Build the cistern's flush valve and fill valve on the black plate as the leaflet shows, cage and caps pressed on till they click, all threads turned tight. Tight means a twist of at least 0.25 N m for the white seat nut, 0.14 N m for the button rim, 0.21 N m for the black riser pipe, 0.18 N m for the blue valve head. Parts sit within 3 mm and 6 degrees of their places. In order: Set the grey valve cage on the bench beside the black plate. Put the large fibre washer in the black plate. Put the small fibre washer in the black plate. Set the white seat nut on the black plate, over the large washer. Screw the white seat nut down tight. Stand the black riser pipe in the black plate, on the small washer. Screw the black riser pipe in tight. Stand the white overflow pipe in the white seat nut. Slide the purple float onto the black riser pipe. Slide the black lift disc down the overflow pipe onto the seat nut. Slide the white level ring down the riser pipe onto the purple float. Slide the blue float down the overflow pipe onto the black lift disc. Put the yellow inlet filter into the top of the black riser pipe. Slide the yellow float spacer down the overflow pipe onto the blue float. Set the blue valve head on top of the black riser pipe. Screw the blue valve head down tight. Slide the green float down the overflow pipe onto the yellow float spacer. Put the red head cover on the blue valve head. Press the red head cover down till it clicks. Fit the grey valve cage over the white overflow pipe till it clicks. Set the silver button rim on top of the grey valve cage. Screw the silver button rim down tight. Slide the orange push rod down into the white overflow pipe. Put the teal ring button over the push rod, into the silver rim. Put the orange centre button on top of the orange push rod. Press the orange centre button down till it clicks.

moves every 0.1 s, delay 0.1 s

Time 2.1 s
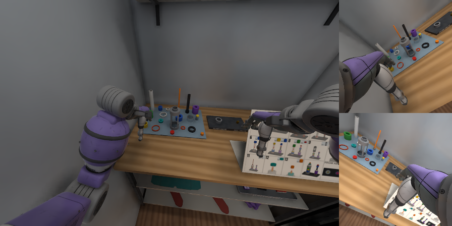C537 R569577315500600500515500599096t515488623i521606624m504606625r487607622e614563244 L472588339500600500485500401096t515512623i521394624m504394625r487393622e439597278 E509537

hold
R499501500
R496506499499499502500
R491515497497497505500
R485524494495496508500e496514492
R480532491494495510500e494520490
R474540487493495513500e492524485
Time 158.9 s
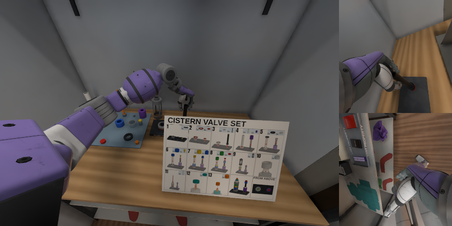C537 R529666226425512565521597506096t515488623i521606624m504606625r487607622e541586139 L520587376499600501415500447026t515475624i524433625m505434625r490459559e439558325 E535537

L500500500500450500500i499500500r500501505
L500500501500451500500
L501500501500450500500i500501500r500500502
L500500500500454500500
L500499500500471500500r500500501e523499503
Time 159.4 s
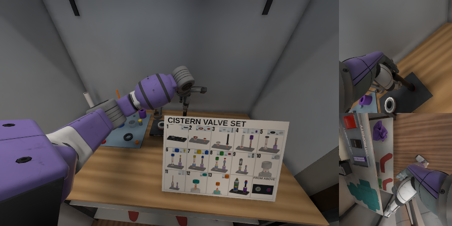C537 R529666226425512565521597506096t515488623i521606624m504606625r487607622e540586139 L520587376500600500486500401026t515474624i523433625m506433626r490460565e447561326 E535537

L500500500500488500500
hold
hold
hold
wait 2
L501501499
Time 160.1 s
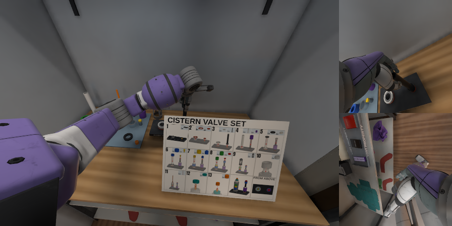C537 R529666226425512565521597506096t515488623i521606624m504606625r487607622e540586139 L520587376500600501504501400026t515474624i523433625m506433626r490460566e452560326 E535537

hold
hold
hold
L500500500500501500500t500496500i500505500m500506500
hold
L499499501500501500500t500496500i500505500m500506500
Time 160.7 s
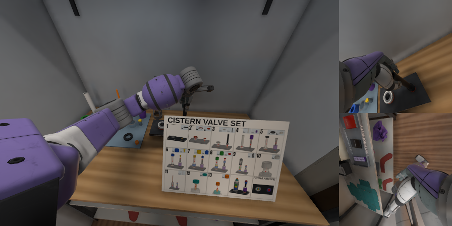C537 R529666226425512565521597506096t515488623i521606624m504606625r487607622e540586139 L520587376500600501503501400019t516471624i524436625m506437626r490460566e452560326 E535537

L499499501500502500500t499496500i500505500m500506500
Lt499501500i500505500m500506500
L500500500500501500500i500505500m500503500
L500500500500501500500t500498500i500502500m500502499
L500500499500505500500t501488497i499503498m500505497r500500499
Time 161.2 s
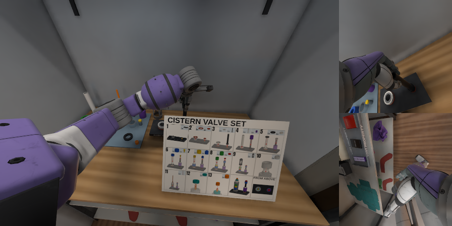C537 R529666226425512565521597506096t515488623i521606624m504606625r487607622e540586139 L520587376500600501501501400016t515472625i524441626m506441626r490460566e452560326 E535537

L500500499500521501500t502479494i498507497m499509495r500500497
L500500500500538500500t502474490i498511495m499513493
L500500500500547500500i498512496m499513494r500500497
L500500500500549500500t501476491r500500497
L500500500499550500500
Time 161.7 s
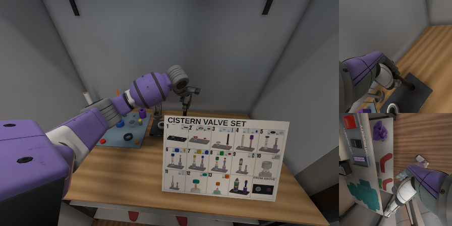C537 R529666226425512565521597506096t515488623i521606624m504606625r487607622e541586139 L520587376499600501450500413012t517468624i524441625m506442625r490460562e443560325 E535537

L500500500499550499500r500500497
L500500500500550499500
L500500499500550499500t500477491i498512495r500499497
L500500499500550500500
L500500499500546500500
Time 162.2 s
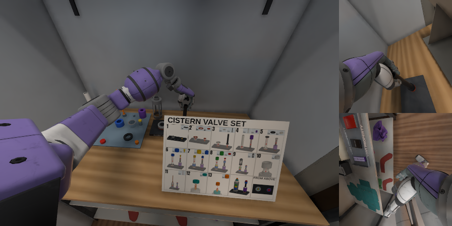C537 R529666226425512565521597506096t515488623i521606624m504606625r487607622e541586139 L520587376500600500401500485012t517468624i524441625m506442626r490459558e442557326 E535537

L500499499500530500500r500499498
hold
L499499499501502500500
Lt499480493i498510496m500510495r500499499
L500499500500500500500t499478492i498511496m500511495
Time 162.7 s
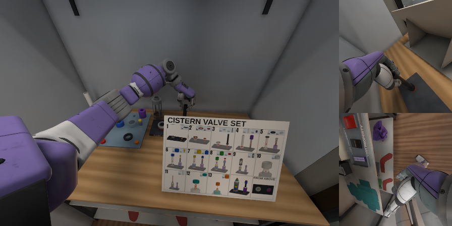C537 R529666226425512565521597506096t515488623i521606624m504606625r487607622e540586139 L520587375501600501402501520012t516468624i524441625m506442626r490458556e452554328 E535537

Lt500477491m500512494
hold
Lt499484495i499508497m499509496
Lt499481494i498509497m499510496
Lt500490498i499505499m500505498
L499500500500501500500t501500500i499500500m501500500
Lt501501500i500499500m500499500
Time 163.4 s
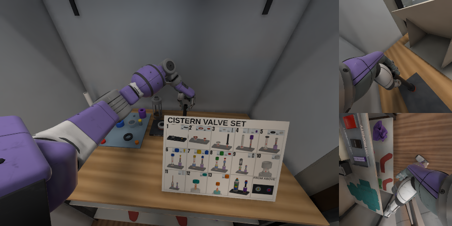C537 R529666226425512565521597506096t515488623i521606624m504606625r487607622e540586139 L520587375501600500402501520013t515469624i524441625m506441626r490457555e452554328 E535537

L500500500500502501500t500501499i500498499m500499499
L500500500500490501500t500502499i500498499m500498499
L500500500500468500500t500502500i500498500m500497500e469507495
L499500500500452500500t500505500i500494501m500492500r500501504
L499500499500447500500t499503500m500494500r500503506
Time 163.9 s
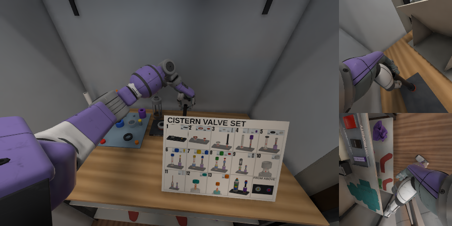C537 R529666226425512565521598506096t515488623i521606624m504606625r487607622e540586139 L520587376500600500400500502019t516472624i524438625m507438625r490457555e447555327 E535537

L501500500500446499500t499501500r500503507
L501500500500446499500r500501506
L501500501500446499500r500500505
L500500501500445500500t500499500
L500500501500445500500
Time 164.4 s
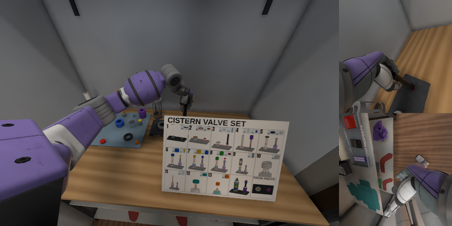C537 R529666226425512565521597506096t515488623i521606624m504606625r487607622e541586139 L520587376500600500440500420027t515474624i524433626m507432625r490460564e439558325 E535537

L501500500500444500500
L500500500500457501500
L500500499500477501500
L499500500
hold
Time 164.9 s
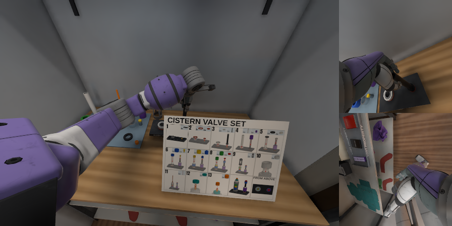C537 R529666226425512565521598506096t515488623i521606624m504606625r487607622e540586139 L520587376500600501514501401026t515474624i524433626m507432625r490460566e455560326 E535537

hold
L501500499500501500500t500496500i500506500m500505500
hold
L500501500500502500500t500496500i500507500m500506500
Lt500496500i500507499m500506499
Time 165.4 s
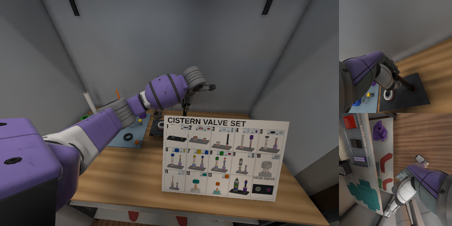C537 R529666226425512565521597506096t515488623i521606624m504606625r487607622e540586139 L520587376500600501514501401020t515471624i524437626m507436626r490460566e455560326 E535537

Lt500501500i500507500m500506500
L500500500500501500500t500499500i500502500m499501500
L500500500500502500500t501490497i499505498m499504498r500500499
L500501499499505500500t502480494i498508496m499507496r500500497
L500501500500522500500t503475491i497512495m499511495e480496500
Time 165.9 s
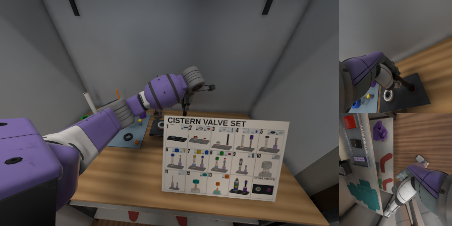C537 R529666226425512565521597506096t515488623i521606624m504606625r487607622e540586139 L520587376500600501511501401015t515471624i524441626m506440626r490460566e454560326 E535537

L500500500500540500500r500500497
L500500500500550500500t502477491i498512495r500500497
L500500500500552500500t500477492i498513495
L500500500500552499500r500500497
L500500500500553499500
